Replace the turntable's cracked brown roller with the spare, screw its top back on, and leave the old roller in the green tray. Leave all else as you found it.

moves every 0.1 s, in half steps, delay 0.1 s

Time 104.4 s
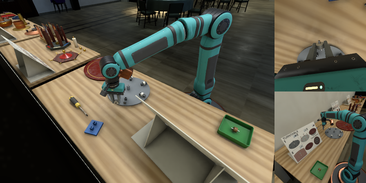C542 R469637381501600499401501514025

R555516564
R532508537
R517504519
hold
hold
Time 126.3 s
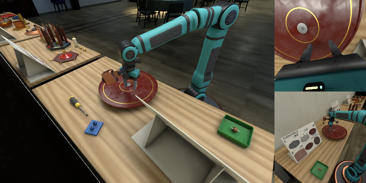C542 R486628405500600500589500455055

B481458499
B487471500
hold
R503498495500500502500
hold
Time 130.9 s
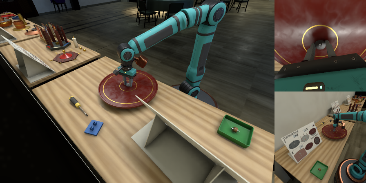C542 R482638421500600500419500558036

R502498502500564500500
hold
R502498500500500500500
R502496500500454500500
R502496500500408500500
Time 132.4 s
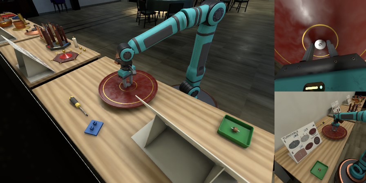C542 R482638421500600500439500420043

R502498500500344500500
R502496500498344500500
R502496502498344500500
R502496502498342500500
R502498502498342500500
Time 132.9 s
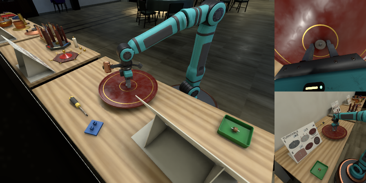C542 R482638421501600500538500408043

R502498500498342500500
R502498500498344500500
R502498500498344500500
R502498500500344500500
R502498500500344500500
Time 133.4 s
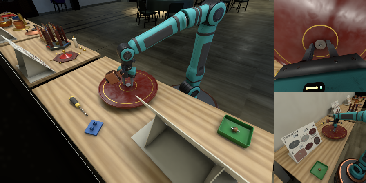C542 R482638421500600500599500487043

R502498500500344500500
R502498502500350500500
R502498502500390500500
R502498502500434500500
hold
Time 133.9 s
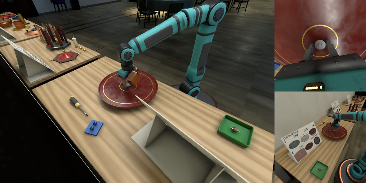C542 R482638421499600500569500573043

R502496500500492498487
hold
hold
R502498500
hold
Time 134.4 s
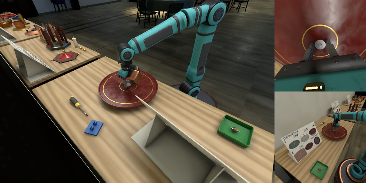C542 R482638421500600500564500577042

hold
hold
R502498502500500500494
hold
hold
hold
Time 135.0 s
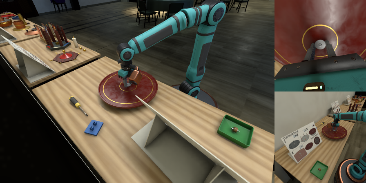C542 R482638421500600500564500577035

R502498502500546500500
R502498502500592500500
R502498502500634500500
R502498502500650502500
R502498502500656502500
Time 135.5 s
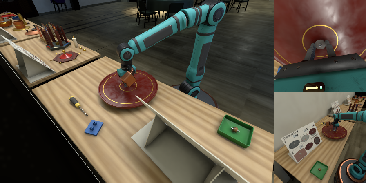C542 R482638421501600500591500542035

R502498502502658502500
R502498502502658500500
R502498502502658500500
R502498502500658500500
R502498502500658502500
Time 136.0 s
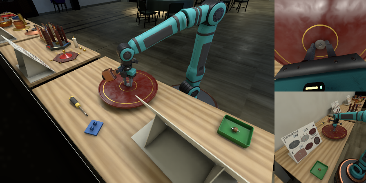C542 R482638421500600500582500442035

R502498502500658500500
R502498502502658500500
R502498502502658500500
R502498502502656500500
R502498502502656500500
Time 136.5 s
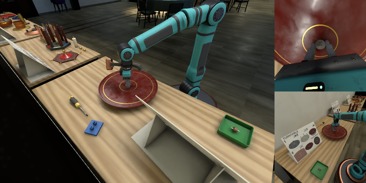C542 R482638421500600499490499400035

R502498502502656500500
R502498502502658498500
R502498502500658498500
R502498502500658498500
R502498502500656500500
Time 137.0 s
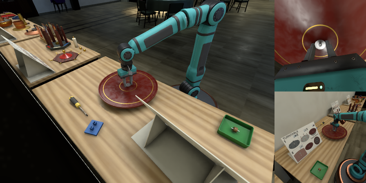C542 R482638421500600499409499458035

R502498502502656498500
R502498502500656498500
R502498502500656498500
R502498502500650498510
R502498502500610498508
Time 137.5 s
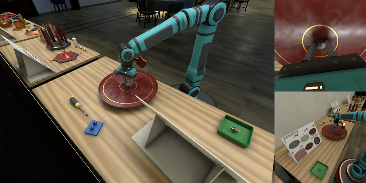C542 R482638421499600500418500557038

R502498500500558500500
R502498500500480500500
R502498500500416500500
R502498500500372500500
R502498500500352500500
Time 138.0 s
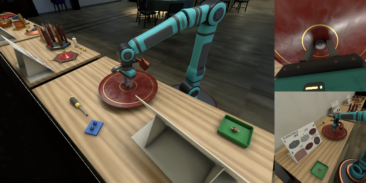C542 R482638421500600500426500567043

R502496500500346500500
R502496500500344500500
R502496500500344500500
R502498502500344500500
R502498502500342502500
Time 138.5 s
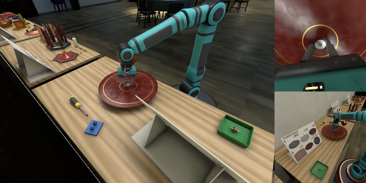C542 R482638421501600500404501471043

R502498502500342502500
R502498500500342502500
R502498500500344502500
R502498500498344500500
R502498502498344500500
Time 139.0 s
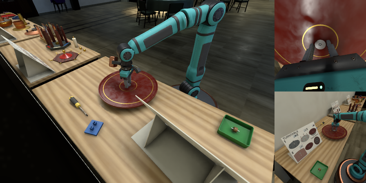C542 R482638421500600501477501403043

R502496502498344500500
R502498500500344500500
R502498500500344500500
R502498500500342500500
R502498502498342500500
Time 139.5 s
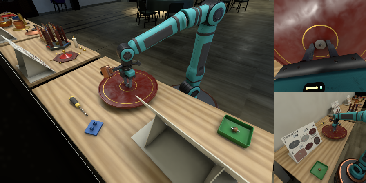C542 R482638421500600501572500431043

R502496502498342500500
R502496502498344500500
R502498500500344500500
R502498500500344500500
R502498500500350498500
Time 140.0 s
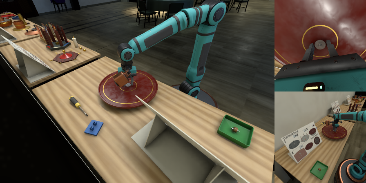C542 R482638421499600500596500528043

R502498500500390498500
R500498500500436498500
hold
R502498500500492500487
hold
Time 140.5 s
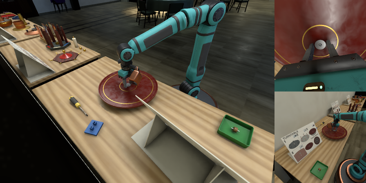C542 R481638421500600500564500577042

hold
hold
R502496502500500500494
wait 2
R502496502500546500500
R502496500500592500500
R502496500500634500500
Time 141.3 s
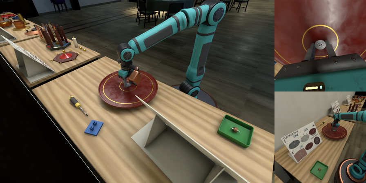C542 R482638421500600500570500571035

R502496500500650500500
R502496500500654500500
R502496500500656500500
R502496500500656500500
R502496500500658502500
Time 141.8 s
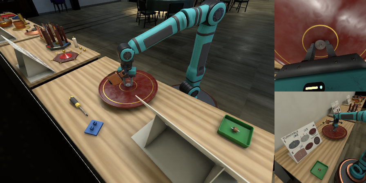C542 R482638421501600500598499480035

R502496500500658502500
R502496500500658502500
R502496500502656500500
R502496502502656500500
R502496502502656500500
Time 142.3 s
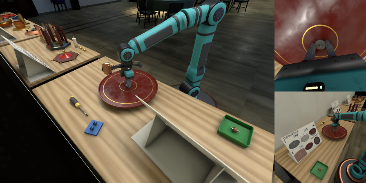C542 R482638421500600500532500405035

R502496502502658500500
R502496502502658500500
R502496502502658500500
R502496502502656500500
R502496502502656500500
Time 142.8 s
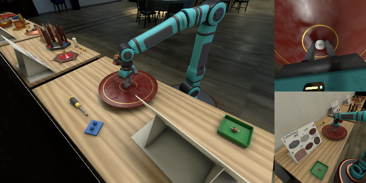C542 R482638421500600500434500425035

R502496502500656500500
R502496502500658498500
R502496502500658498500
R502496502500658498500
R502496502500656498500
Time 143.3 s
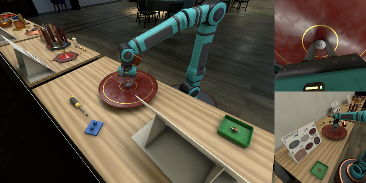C542 R482638421500600500402500520035

R502496502500648498510
R502496502500610498508
hold
R502498500500528500500
R502498500500502500500
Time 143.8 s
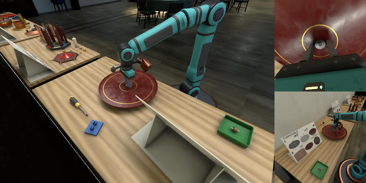C542 R482638421500600500444500583043

R502498500500456500500
R502498500500408500500
R502498500500370500500
R502498502500352500500
R502498502500346500500
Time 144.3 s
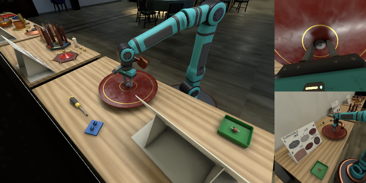C542 R482638421500600500414500552043

R502498502500344500500
R502498500500342502500
R502498500500342502500
R502498500500342502500
R502496500500344502500
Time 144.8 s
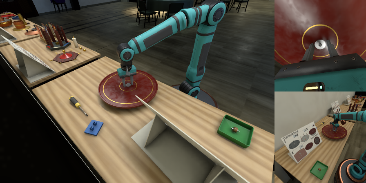C542 R482638421500600500412500452043

R502496500500344500500
R502496502500344500500
R502498502500342500500
R502498502498342502500
R502498500498342500500
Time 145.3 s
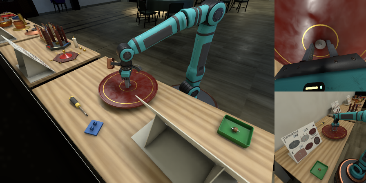C542 R482638421501600501498501400043

R502498500498344500500
R502498500498344500500
R502498500498344500500
R502498502498344500500
R502498502500344500500
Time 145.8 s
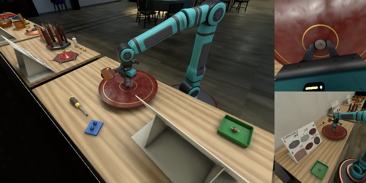C542 R482638421500600500585500448043

R502498502500344500500
R502496500500342500500
R502496500500342500500
R502496500500350500500
R502498500500390498500
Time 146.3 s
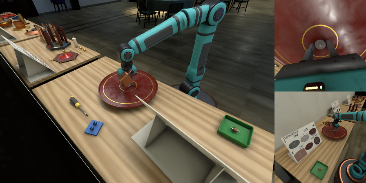C542 R482638421500600500588500548043

R502498500500436498500
hold
R502498502500492500487
R502498502
hold
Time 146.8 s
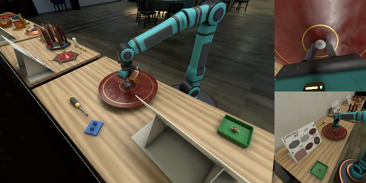C542 R482638421500600500563500577035

hold
R502498502500500500494
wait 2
R502498502500546500500
R502498502500594500500
R502498502500634500500
R502498502500650500500
R502498502500656500500
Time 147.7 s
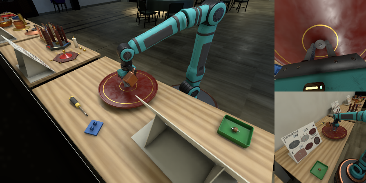C542 R482638421500600500586500550035

R502498502500658500500
R502498502500658500500
R502498502502658500500
R502498502502658500500
R502498502502658500500
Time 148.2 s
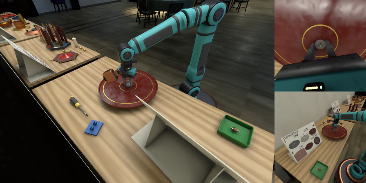C542 R482638421500600499588499452035

R502498502502658500500
R502498502502658500500
R502498502502658500500
R502498502502658500500
R502498502502656500500
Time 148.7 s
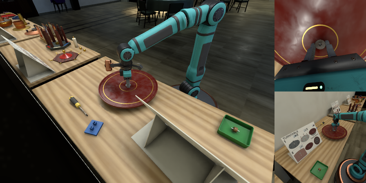C542 R482638421500600499501499400035

R502498502502656500500
R502498502502656500500
R502498502502658500500
R502498502500658498500
R502498502500658498500
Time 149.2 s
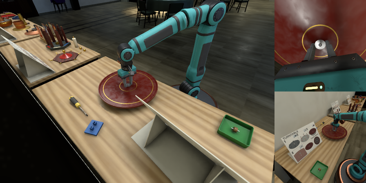C542 R482638421500600500414499449035

R502498502500656498500
R502498502500656498500
R502496502500656498500
R502496502500650498510
R502496502500612498508
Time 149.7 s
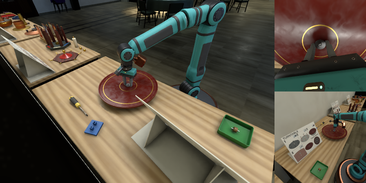C542 R482638421500600500413500549035

hold
hold
R502498500500500500500
R502498500500456500500
R502498500500408500500
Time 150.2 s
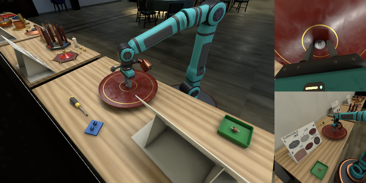C542 R482638421500600500445500584043

R502498500500370500500
R502498500500352500500
R502498500500346500500
R502498500500344502500
R502498500500342502500
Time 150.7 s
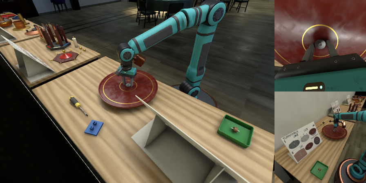C542 R482638421501600500403501523043

R502498502500342502500
R502498502500342502500
R502498502500344500500
R502498500500344500500
R502496500500344500500
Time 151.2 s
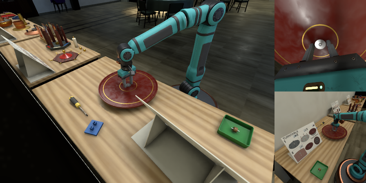C542 R482638421500600500431500427043

R502496500498344502500
R502496502498344502500
R502498502498342500500
R502498502500342500500
R502498500500342500500
